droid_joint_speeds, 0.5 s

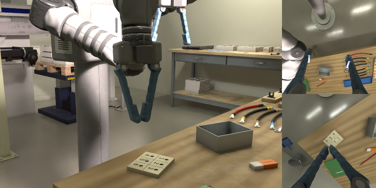R joints 60 -16 46 92 62 152 92, 577 -404 118, 11 -7 -99, 49 87 -1, 4. L joints 111 17 -89 105 -105 111 -158, 416 -12 266, 0 0 -100, 49 87 0, 124. Camera 931 -880 299, -58 79 -22, 80 60 1

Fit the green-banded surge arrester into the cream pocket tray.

[-0.17, 0.07, -0.17, 0.02, 0.22, 0.01, 0.15, 0.94, 0.00, 0.00, 0.00, 0.00, 0.00, 0.00, 0.00, 0.00]
